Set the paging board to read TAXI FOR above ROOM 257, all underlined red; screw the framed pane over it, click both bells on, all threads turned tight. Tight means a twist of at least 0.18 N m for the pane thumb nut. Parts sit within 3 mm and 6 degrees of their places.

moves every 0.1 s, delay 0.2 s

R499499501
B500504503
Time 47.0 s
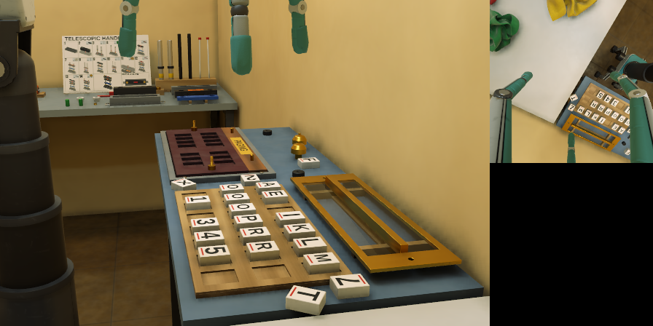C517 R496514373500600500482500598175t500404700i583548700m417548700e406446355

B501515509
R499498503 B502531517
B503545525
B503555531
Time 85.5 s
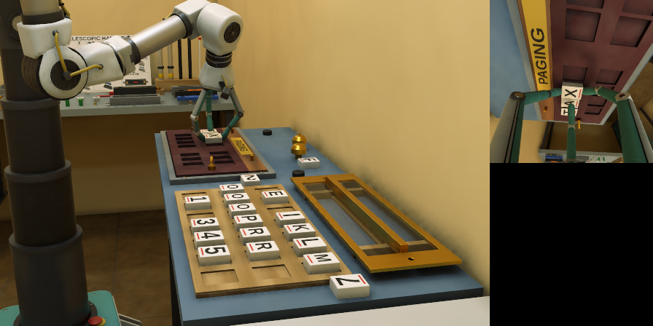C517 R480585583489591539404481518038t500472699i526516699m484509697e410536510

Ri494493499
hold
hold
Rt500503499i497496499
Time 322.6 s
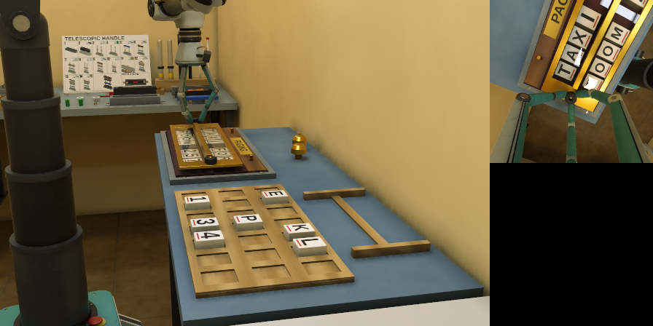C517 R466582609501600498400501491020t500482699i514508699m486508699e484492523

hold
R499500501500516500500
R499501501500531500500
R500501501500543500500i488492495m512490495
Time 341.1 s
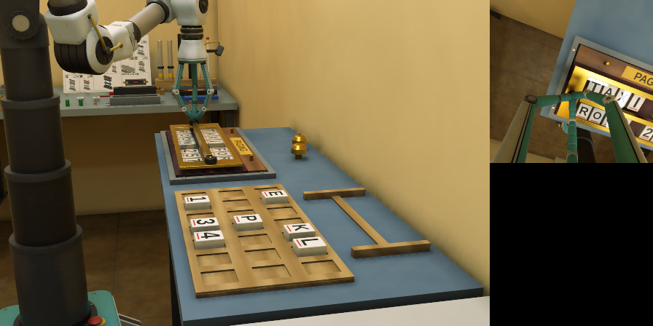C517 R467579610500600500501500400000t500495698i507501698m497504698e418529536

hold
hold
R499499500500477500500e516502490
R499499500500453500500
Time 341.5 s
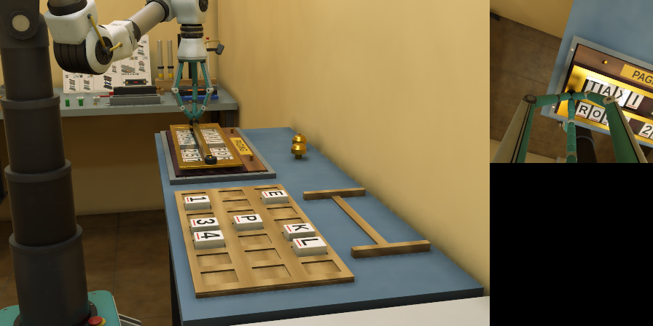C517 R467579609500600500500500400003t500492699i507504699m493504699e417529536

R499499500500435500500e542501475
R499500500500429500500
R499500500500428500500
R499500500500428500500e546491478
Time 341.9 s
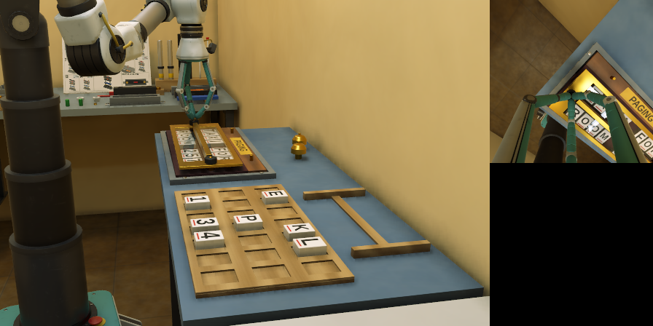C517 R467579609500600500549500413003t500492699i507504699m493504699e425529532

R499499500500428501500
R499499500500428501500
R499499500500427501500e546483484
R498499500500427501500
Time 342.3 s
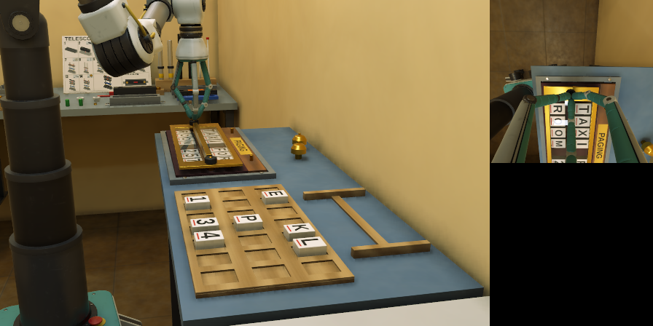C517 R467579609501600500598499479003t500492699i507504699m493504699e440527525

R498499500500427501500
R499499500500428501500
R499499500500428501500e540473492
R499499500500428501500
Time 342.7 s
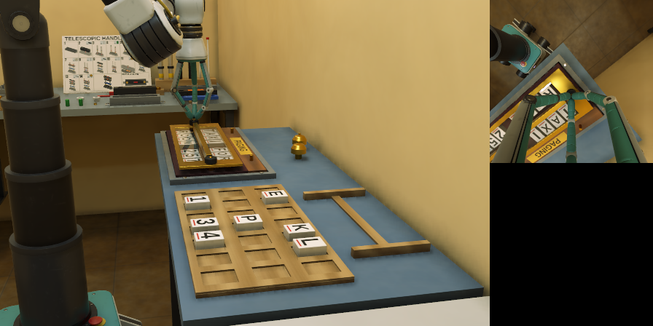C517 R467579609501600500580500560003t500492699i507504699m493504699e455521520

R499500500500428500500
R499500500500427500500
R498499501500427500500
R499499501500427501500
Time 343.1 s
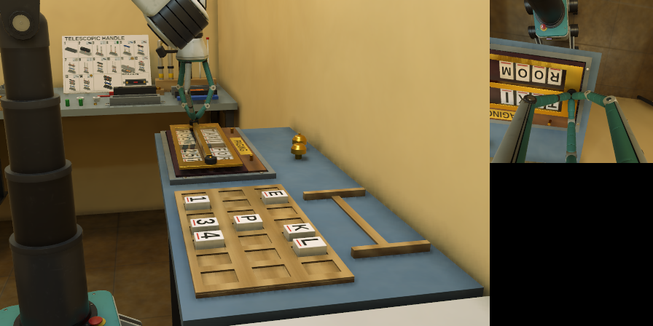C517 R467579609500600500509500600003t500492699i507504699m493504699e468512518

R499499500499428501500
R499499500499428500500
R499499500500428500500
R499499501500427500500
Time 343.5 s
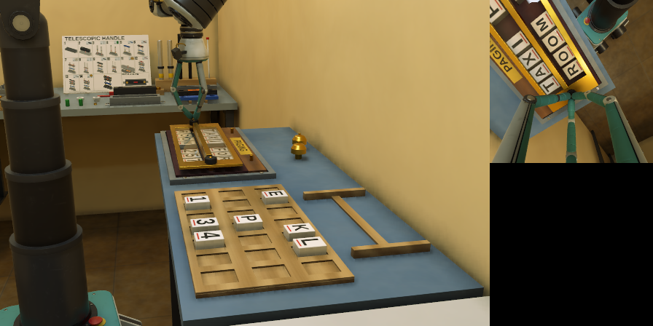C517 R466579609500600500432500573003t500492699i507504699m493504699e477502518

R499499501500427501500
R499499501500427500500
R499499501500427500500
R499500500500431500500
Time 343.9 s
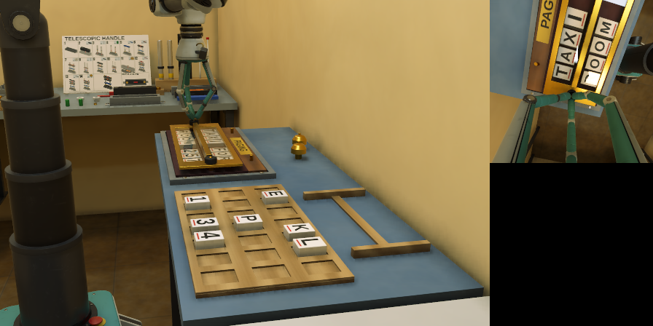C517 R467579609500600500400500497003t500492699i507504699m493504699e484493521

R499506500500451500500
R499511500500477500500
R498511500500514500500
R499509500500544500500
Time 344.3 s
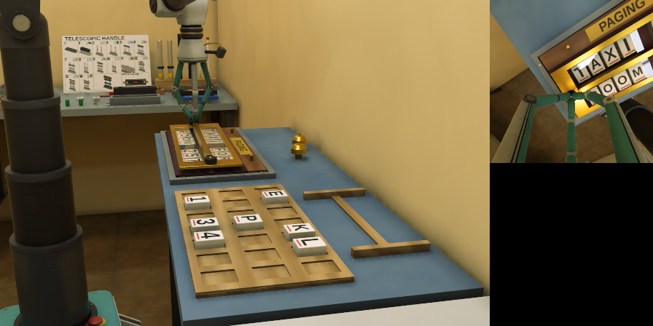C517 R467580609500600500426500433003t500492699i507504699m493504699e488485523

R499509500500564501500t500499501i500500501e487526492
R499508499499572501500
R499508499499574501500
R498508499499575500500i500501502m497499502
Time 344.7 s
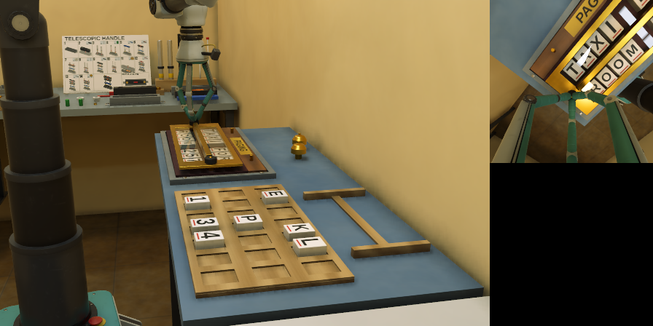C517 R467580610500600501404500472002t500493699i507504698m495505698e486489522

R498508500500575500500t500498502
R498509500500575500500m496499502
R499509500500575500500
R499509500500575501500i499503501
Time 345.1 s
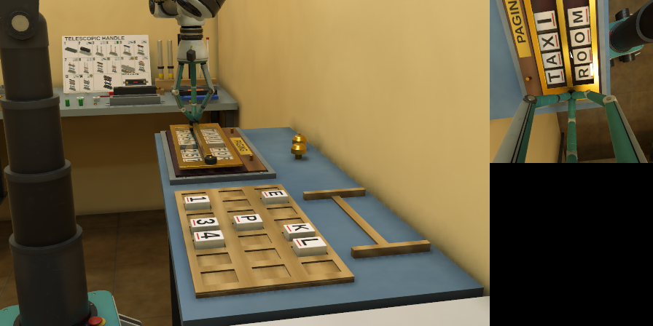C517 R467580610500600501416500554002t500492699i508502699m495504699e481498520

R498509500499575501500m496500501
R498509500500575501500i499504501m496500501
R498509500500575500500m496501501e467530498
R498509500500575500500i500505501m496501501e465528499
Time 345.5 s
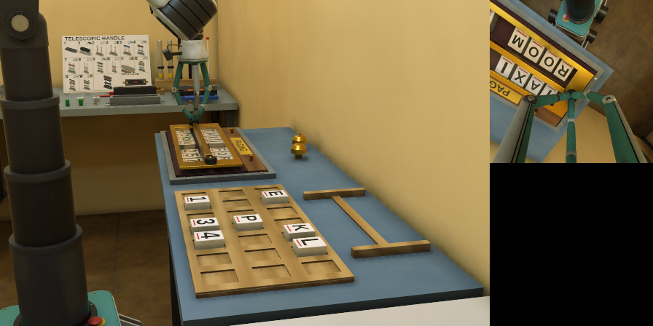C517 R467580610500600500484500599003t500491700i507502699m494503699e472508519

R498509500500575500500i500506501m496502501e463527501
R498509500500575500500
R498509500500575500500
R499509500500575500500t500500501
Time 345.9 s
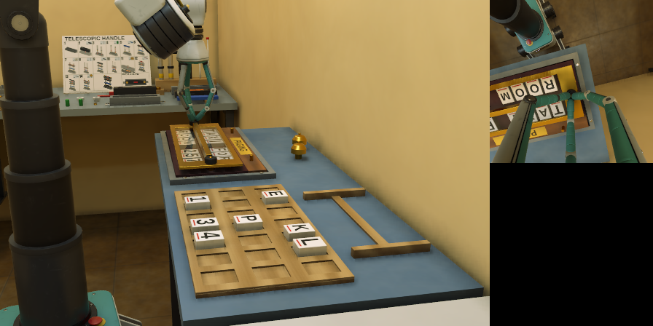C517 R467580609500600500564500577004t500491700i506504699m492503699e461517519

R499509500500575500500m499503502
R499509500500575500500i503502502e455519511
R499509500499575500500e455516513
R499509500499575500500i504501501m501503501e455513515
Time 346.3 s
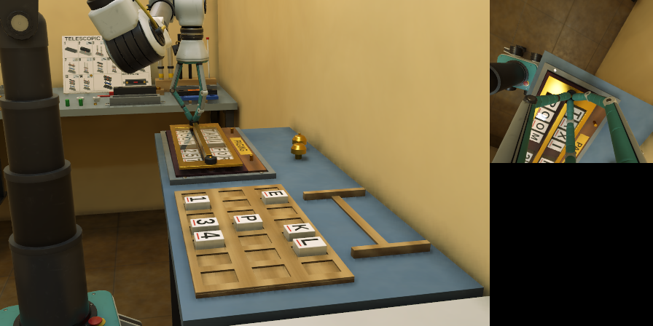C517 R466580610499600500600501503005t500492700i505506699m490503700e447524523

R499509500499575500500i505501501m501503501e453510517
R499509499499575499500t500498500i505500501e452507519
R499509499499575499500m501501501e453504520
R499508499499571500500i505499501e457501521
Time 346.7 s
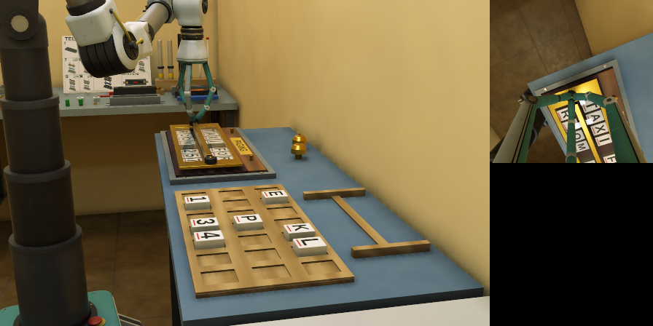C517 R466580610499600501568501427004t500493700i506506699m491506699e432528529

R499502498499551500500t500497501
R499497498499528500500i504499502m499498502
R499495498
Rm498498501
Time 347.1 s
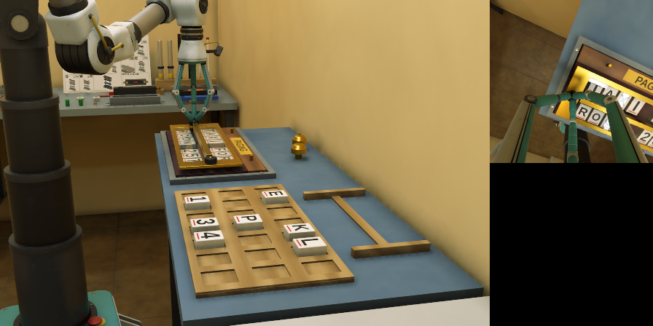C517 R466580610500600501504501400005t500492700i508504699m494507699e419529536

Rt500501499i498500499m500499499
Ri497500499
R499500500500501500500t500501500i497500499
R499500500t500501500
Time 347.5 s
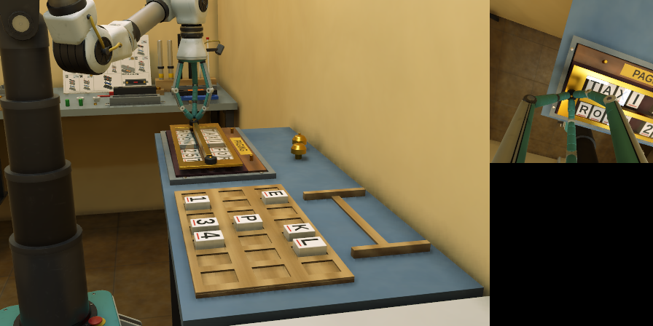C517 R466579610500600500499500400006t500491700i510505700m492505700e417529537

R499500500500488500500
R499499500500465500500
R499499500500444499500e534501479
R499499500500432500500
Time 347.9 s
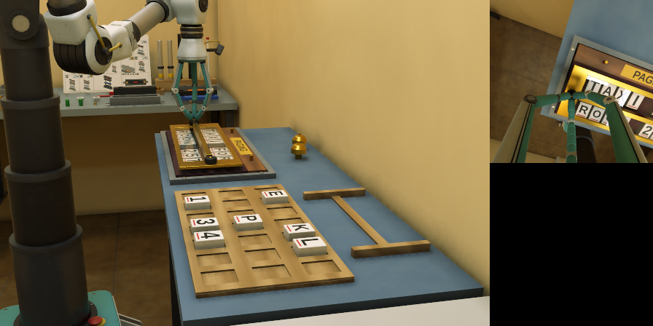C517 R466579609500600500505500400005t500492699i508505700m492505700e417529537

R499500500500429500500e546497474
R499500500500428501500
R499500500500428501500
R499499500500427501500e547488480
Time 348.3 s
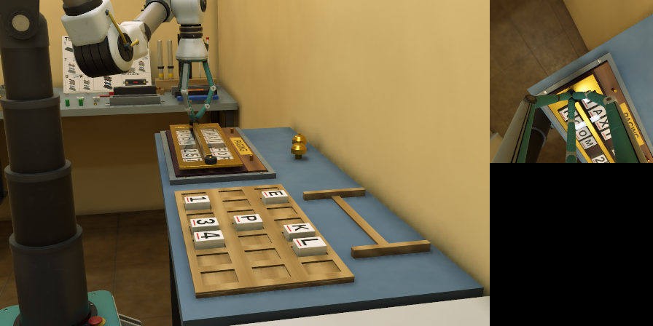C517 R467579610501600500573499431005t500492699i508505700m492505700e429529529

R499499500500427501500
R499499500500427501500
R499499500500428501500
R498499500500428501500e543477488
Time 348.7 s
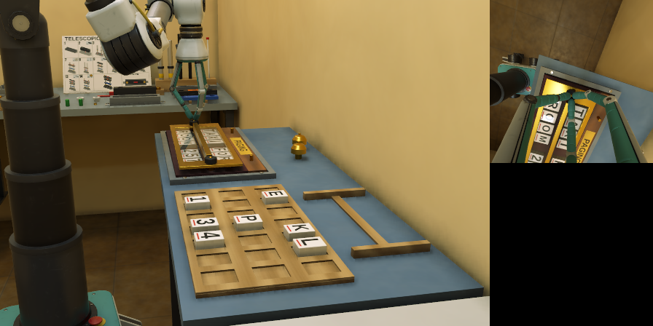C517 R467579609501600500600499509005t500492699i508505700m492505700e445525523

R499499500500428501500
R499499500500427501500
R499500500500427501500
R499500501500427500500
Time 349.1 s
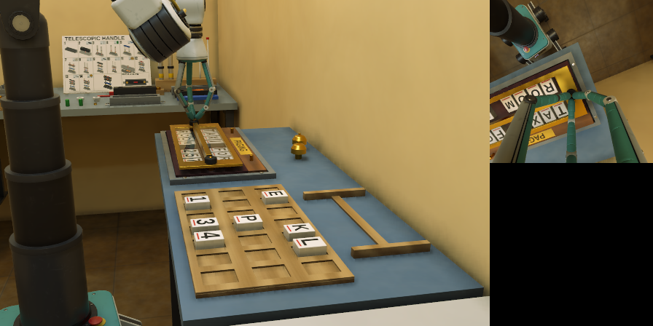C517 R467579609500600500559500581005t500492699i508505700m492505700e459518519

R499499500500428500500
R499499501500428501500
R499499500500427501500
R499499500500427501500
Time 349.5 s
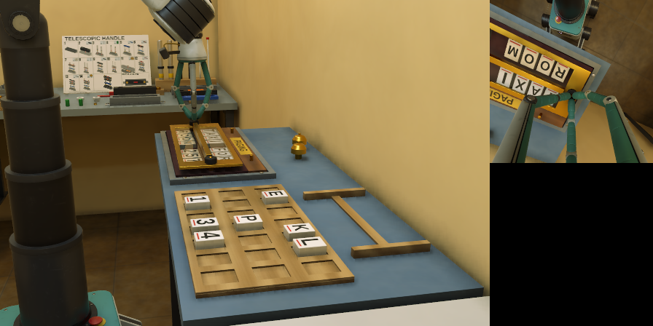C517 R467579609501600500479500598005t500492699i508505700m492505700e471509518

R499499500500427500500
R499499501500427500500
R499499501500427500500
R499499500500427500500e520468507
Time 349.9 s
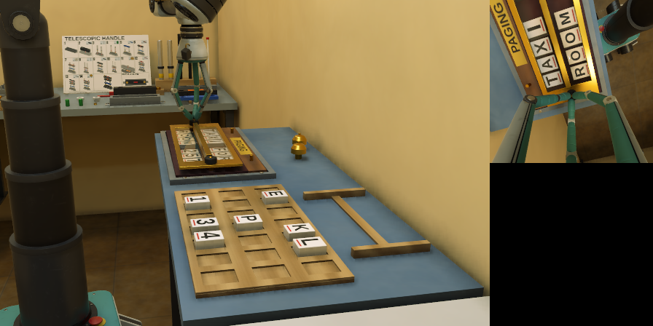C517 R467579609500600500413500549005t500492699i508505700m492505700e479500519

R498499500500428500500
R499499500500428500500
R499502501500440500500
R499509501500462500500
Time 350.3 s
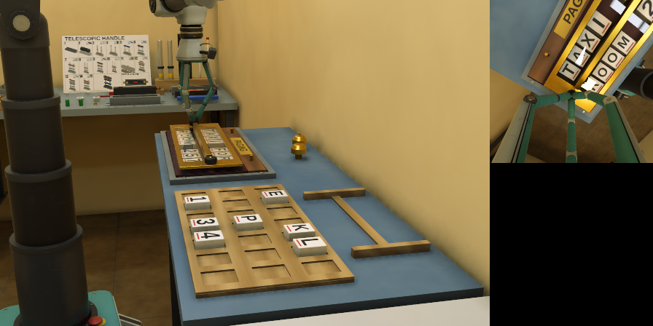C517 R467579609500600500406500467005t500492699i508505700m492505700e486490521

R498511501500496500500
R499509500500530500500
R499509500500555500500i499499500
R499509499500569501500
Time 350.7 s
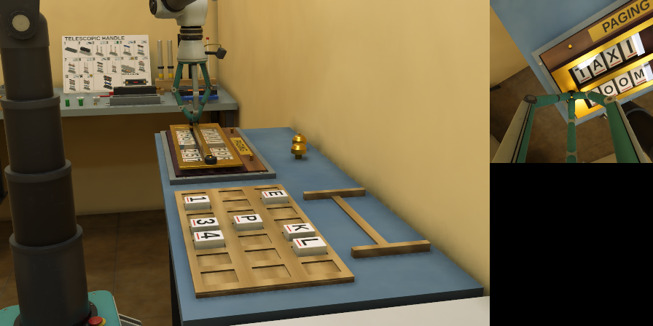C517 R467580610500600500424501435004t500492699i508505699m493505699e488484523

R499509499500573501500m499499501
R499509499499575501500t500499501i497500501m498499501
R499509500499575500500
R498509500499575500500
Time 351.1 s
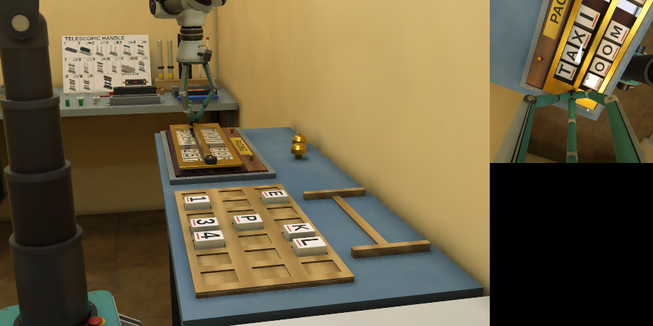C517 R467580610500600501400500504004t500492699i509504699m494505699e484492521

R498509500500575500500i496500501m497499501
R499509500500575500500
R499509500500575500500i496501501e472531495
R499509500500575500500i496502501
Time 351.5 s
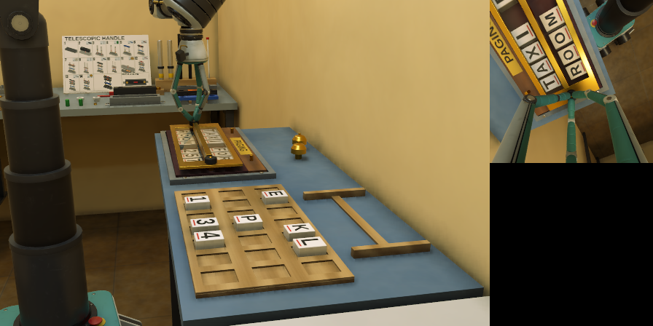C517 R466580610500600500437500578004t500491699i509503699m493503699e477502519

R499509499500575500500i495503501
R499509499500575500500i495503500
R500509499499575500500t500502500i496504500m499502501
R500509499499575500500
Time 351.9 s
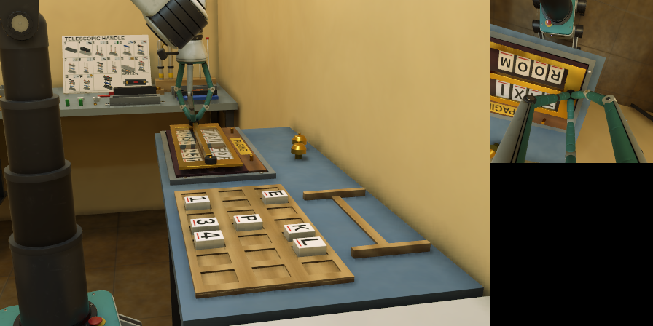C517 R466580610500600501517499599005t500490700i508502700m492503700e468512519

R499509499499575500500i496504500m500502501e459525504
R499509499500575500500t500502500i497505500m501503501e458523505
R499509499500575500500e456521508
R499509499500575500500e454519510
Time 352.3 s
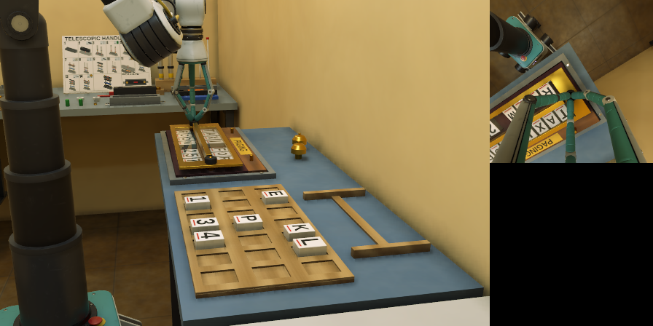C517 R466580610500600500585500553004t500491700i506503699m491503699e455521521

R499509499499575500500m502503501e453517513
R499509499499575500500i501501501e452514516
R499509499499575500500i502501501e452511517
R499509499499575500500t500499501i503501501e452507519
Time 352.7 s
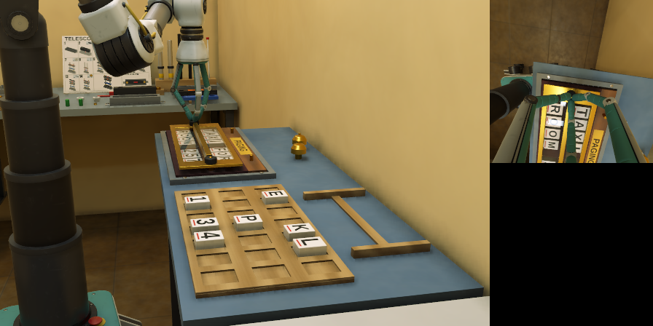C517 R467580610500600501596500471002t500493699i504506699m492505699e441527525

R498509498499575500500t500498501i504500501e453504520
R498509498499575500500t500497501i504500501m500500501e454501522
R498505498499563500500t500496501i504499501e463499519
R498499498499540500500i504499502m498498502
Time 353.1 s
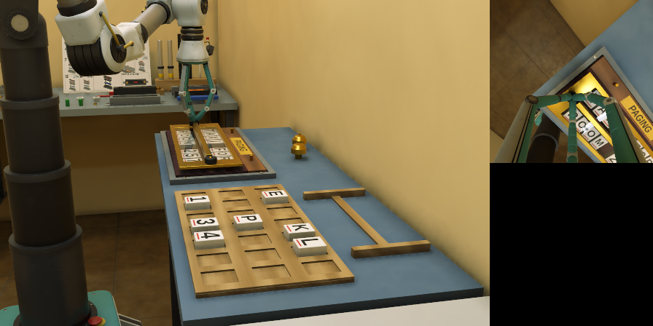C517 R467580610500600501541501409002t500494699i505506699m494507699e426529532

R498495498499507500500t500490501i509502501m492500502
R499495499499474500500t500484501i514507501m485503502
R499497498500451499500t500486500i514508500m485507500e529503481
R499498499500439500500i507505500m492505499
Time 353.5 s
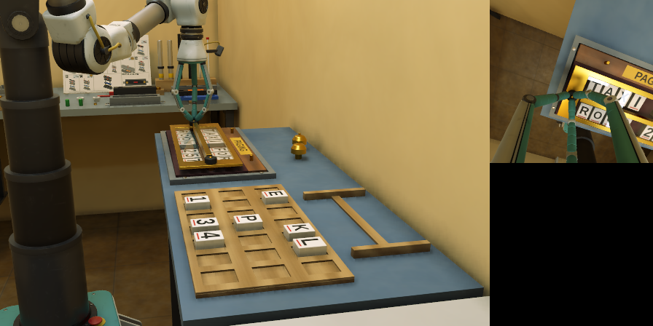C517 R466580610500600500505500400013t500486700i512506700m490506701e417528537

R499500499500435500500t500498499
R499499500500433500500i499500499e543496477
R499499500500433500500
R499499499500433501500
